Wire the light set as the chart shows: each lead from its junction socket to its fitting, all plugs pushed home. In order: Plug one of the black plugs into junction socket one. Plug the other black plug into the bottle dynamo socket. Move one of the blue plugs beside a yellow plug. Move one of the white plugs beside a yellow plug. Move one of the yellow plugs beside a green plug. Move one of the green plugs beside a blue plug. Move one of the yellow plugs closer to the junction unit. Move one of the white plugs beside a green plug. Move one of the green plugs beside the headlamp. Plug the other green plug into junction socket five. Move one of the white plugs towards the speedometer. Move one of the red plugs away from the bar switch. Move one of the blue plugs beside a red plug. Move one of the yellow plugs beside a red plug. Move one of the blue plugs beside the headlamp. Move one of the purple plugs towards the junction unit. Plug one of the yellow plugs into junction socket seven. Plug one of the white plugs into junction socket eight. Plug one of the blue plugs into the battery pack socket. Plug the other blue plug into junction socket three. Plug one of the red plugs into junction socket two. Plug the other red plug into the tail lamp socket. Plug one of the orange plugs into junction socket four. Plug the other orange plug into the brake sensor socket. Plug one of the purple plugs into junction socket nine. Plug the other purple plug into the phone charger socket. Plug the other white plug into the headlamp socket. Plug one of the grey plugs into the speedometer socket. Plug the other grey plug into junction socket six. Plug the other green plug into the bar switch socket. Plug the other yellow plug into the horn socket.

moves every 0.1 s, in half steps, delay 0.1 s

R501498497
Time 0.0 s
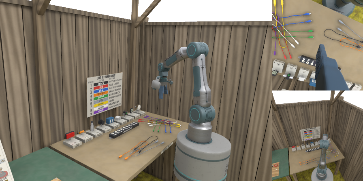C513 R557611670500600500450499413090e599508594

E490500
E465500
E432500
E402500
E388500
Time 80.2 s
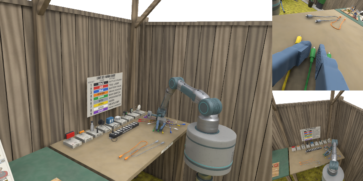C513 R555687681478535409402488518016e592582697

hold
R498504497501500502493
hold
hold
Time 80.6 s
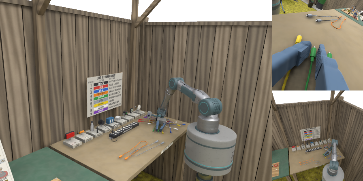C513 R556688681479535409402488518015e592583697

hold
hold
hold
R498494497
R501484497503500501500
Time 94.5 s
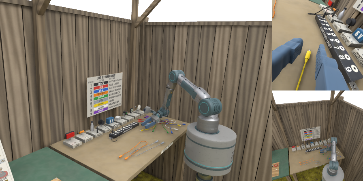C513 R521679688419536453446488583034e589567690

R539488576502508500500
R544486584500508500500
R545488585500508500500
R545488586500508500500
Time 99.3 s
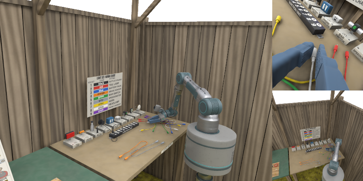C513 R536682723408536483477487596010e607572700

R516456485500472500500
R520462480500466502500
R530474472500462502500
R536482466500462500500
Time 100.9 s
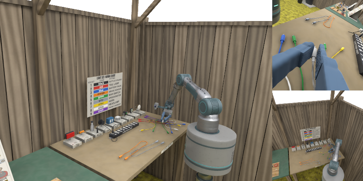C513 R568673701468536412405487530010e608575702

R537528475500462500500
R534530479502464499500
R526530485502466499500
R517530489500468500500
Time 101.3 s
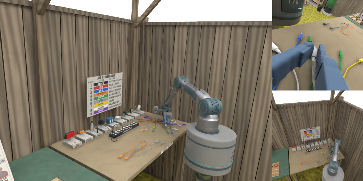C513 R575680697492536407401487504010e603582702

R510530493500474500500
R505526496500478500500
R503516497502486499500
R501510498502490499500
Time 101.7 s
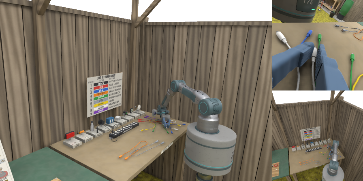C513 R577686696509536407402487485010e597589701

hold
hold
hold
R501496496500500502510
R501496496500500502508
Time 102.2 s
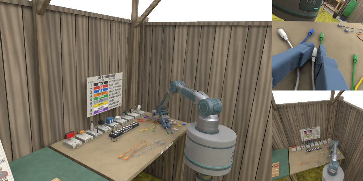C513 R577687697512536408402487482010e595591700

hold
R501496498
R500486498
R498474499500500500516
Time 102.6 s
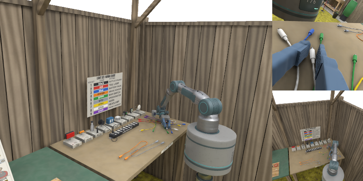C513 R577687696512537408403487482018e595590700

R495460505
R494456510
R496470507
R498488500
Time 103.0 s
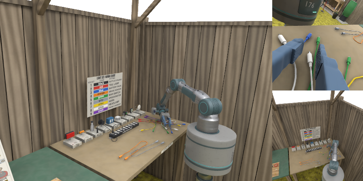C513 R576680698512537408403487482034e595586700

hold
hold
hold
hold
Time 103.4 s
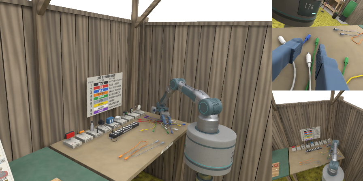C513 R576679698512537408403487482034e595585699

R498490500508502500500
R495484505517502502500
R492474510526500505500
R491470511532500506500
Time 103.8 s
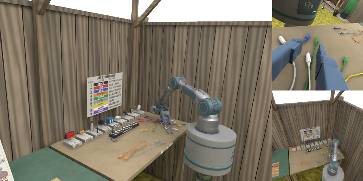C513 R575678699511542410402487482034e596581699

R489464514535500507500
R489464515536500506500
R489464517538502506500
R489464517536502506500
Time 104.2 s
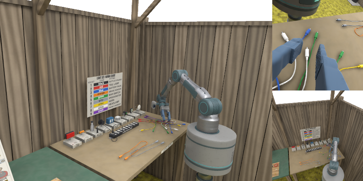C513 R573671702508563422403487479034e597563692

R489464518536500507500
R488464517537500506500
R488462516538502507500
R488462516538502507500
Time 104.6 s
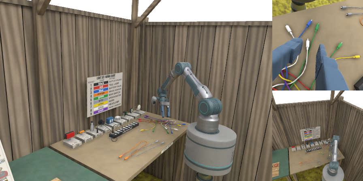C513 R571664706505581442403489477034e600547682

R489462517537500507500
R490462517537500507500
R490462517537500505500
R489460517536502506500
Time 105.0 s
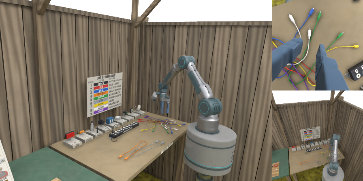C513 R568657710500594466404491475034e603533671

R487460517536502507500
R489460519536500507500
R489460519539500505500
R488460517538502507500
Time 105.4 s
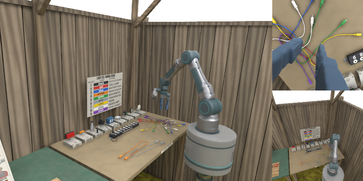C513 R566649714495600491404493474034e607523659

R489458515535502507500
R488458517536500507500
R488458519538500505500
R487458517538500505500
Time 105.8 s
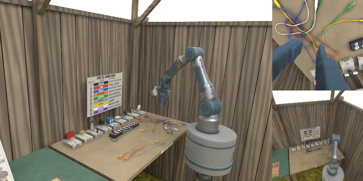C513 R563641719491598518404496473034e611516648

R490458514534502506500
R490462512529500507500
R493472509524500505500
R494482505515500504500
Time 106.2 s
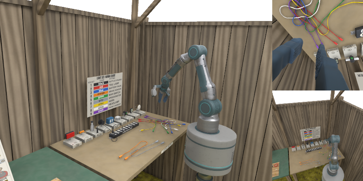C513 R561633723488590542404499473034e613512640

R498490501
hold
hold
hold
R500506492494502500500
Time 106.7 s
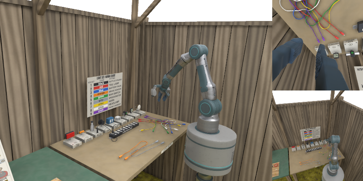C513 R560631724486587548404499473034e614511638

R498516485484504499500
R493526479475504501500
R491534473468506502500
R492538469465506501500
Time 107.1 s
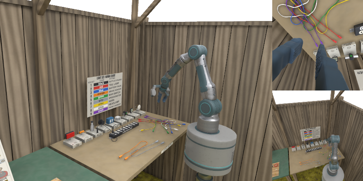C513 R559634721487591539403496476034e612513641

R490538466463506501500
R488536468462506503500
R489536468462506503500
R490536467462506503500
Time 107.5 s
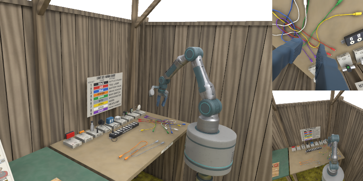C513 R556643715487598514402490482034e608517648

R490534467462506503500
R490534467463506501500
R490534466463506501500
R488534466462506503500
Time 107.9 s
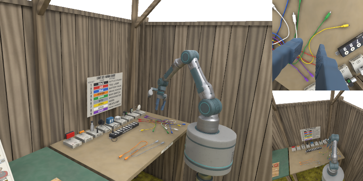C513 R554651708485598487402484490034e604524658

R488534466462506502500
R488532468464506502500
R487532467463508503500
R488532467463508503500
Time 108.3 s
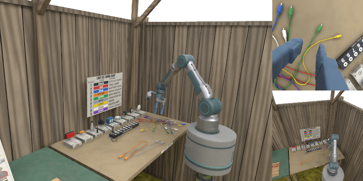C513 R551658702483591462402481499034e599533669

R490532469463506502500
R489532469462506502500
R489532468463506502500
R489532468463506504500
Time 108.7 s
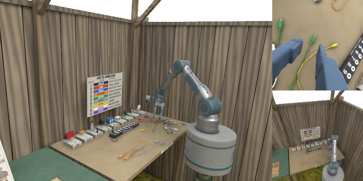C513 R548665696479577440402481509034e595546679

R489530469463506502500
R488530471463506503500
R490530474463508501500
R493532480464508502500
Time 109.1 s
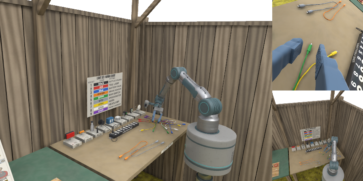C513 R546672690475558422403483518034e592561688

R496530486468506502500
R499522492476504503500
R500512494486502503500
R500504497
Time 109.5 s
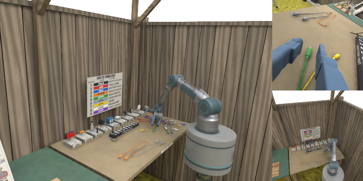C513 R544679687471538412404487526034e590578695

hold
R500498497
hold
R502498496500500500482
R502506486500502500500
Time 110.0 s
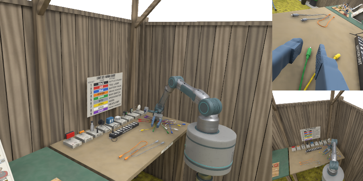C513 R544680687471536411404487526034e590580695

R501514476
R500520472500504500500
R500524474
R500524482
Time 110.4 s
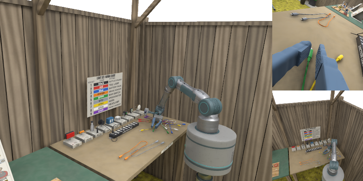C513 R544683684469535412405487528016e590580695

R500520490
R499514496
R499510496
hold
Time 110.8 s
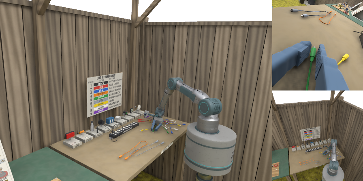C513 R544688682469535412405487528016e589584696

R500504497502500499493
hold
hold
hold
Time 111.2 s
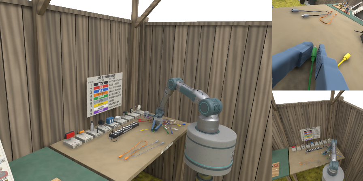C513 R545688681469535412405488528010e589584696

hold
hold
R499490498
R499478498
R504464499503498500500
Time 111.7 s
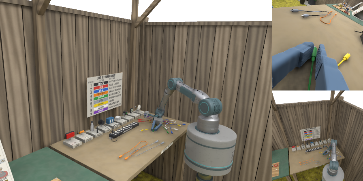C513 R544687682469535412405488528010e589584696

R512454503506492501495
R519442511510482500495
R524436520513474500495
R531438531516466497500
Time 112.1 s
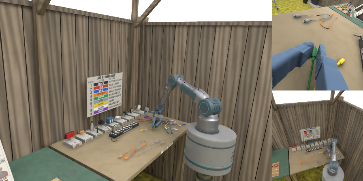C513 R546679683474539411403487522010e590575693

R541442542516462497500
R543444550517460499500
R544444552517458498500
R544446552517458498500
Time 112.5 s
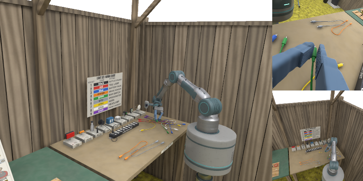C513 R554667691498550413401487495010e590567690

R544446553516458498500
R544448553514456498500
R544446554515456498500
R541446554514456498500
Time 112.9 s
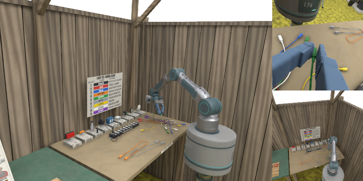C513 R563656703523560423407490464009e589562687

R541446554513456499500
R543448553512456498500
R543448555510456498500
R538448554509454496500
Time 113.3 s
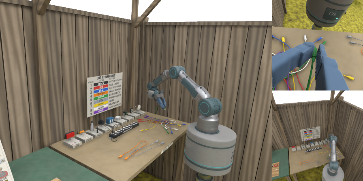C513 R572645715545566440423495437009e589557683

R532454553509454495500
R514470553510456496500
R495490552508456497500
R472512548507454496500
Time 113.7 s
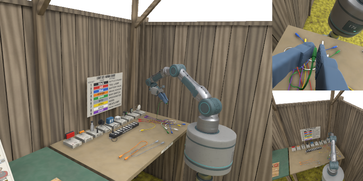C513 R578636727562569462446501416009e588553680

R457528545507454496500
R449534545509454494500
R445538544505456494500
R444538544505456494500
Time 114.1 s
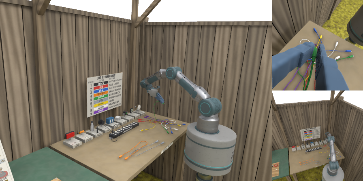C513 R570640737573568487476507403009e580559678

R444538545505454494500
R442538545505454493500
R442538545504454493500
R444538544505454491500
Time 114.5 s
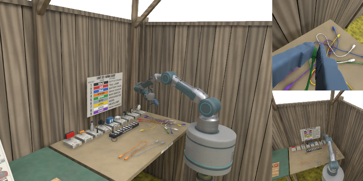C513 R558648747576564512508510401009e571570677

R444538544504454491500
R446538544503456491500
R452538544502456490500
R470540548502456488500
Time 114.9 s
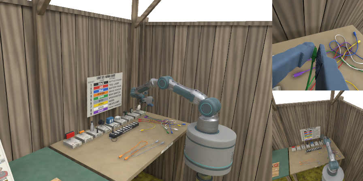C513 R547656757572558538539510409009e564579675

R492544552502456488500
R512546555503456488500
R521546557503456487500
R525546557501456485500
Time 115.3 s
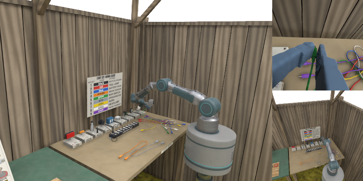C513 R543665769562551560566507425009e564583675

R525548555502458484500
R524548551502460483500
R524548546502460485500
R521544537503464486500
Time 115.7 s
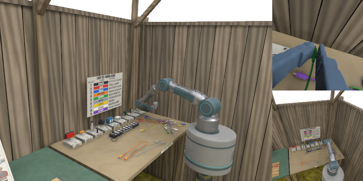C513 R548674782547543577586499448009e568584680

R513542525501470487500
R506540511502476489500
R501534502503480490500
R502524499502484493500
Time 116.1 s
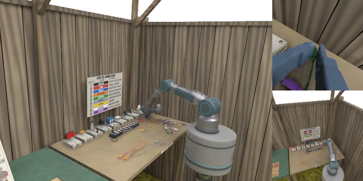C513 R550683788532538587595491469009e571587684

R502514499501490494500
R503506497
hold
hold
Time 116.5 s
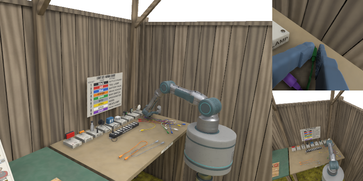C513 R550687788527536589596487476009e572590685

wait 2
R500496497501500502510
R500496497501500502508
hold
R503494498
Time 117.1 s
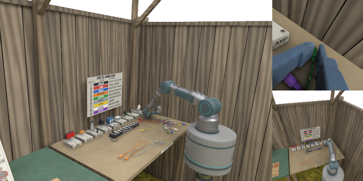C513 R551687788527536589596487476014e572590685

R503486498
R503474495500500500516
R503460488
R503454482
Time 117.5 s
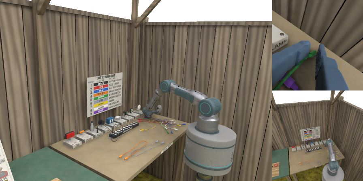C513 R551684788527536589596487476018e572587685

R503466488
hold
hold
R500498497
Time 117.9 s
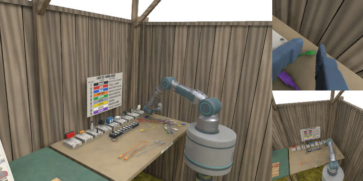C513 R551679786527536589596487476034e573581683

hold
hold
hold
hold
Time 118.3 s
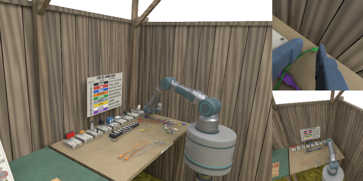C513 R551679786527536589596487476034e573581683

hold
hold
hold
R501492494498504507500
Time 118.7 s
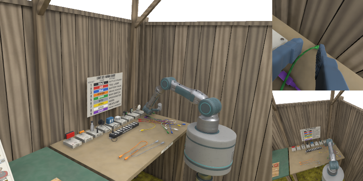C513 R551679786527536589596487476034e573581683

R502488490496510514500
R505482486493516520500
R506480484491520526500
R504478484491522528500
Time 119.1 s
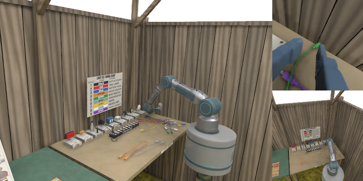C513 R552677784530542586595497468034e573578683

R506478483490524528500
R505480483490524528500
R504478484490524529500
R505478482491522529500
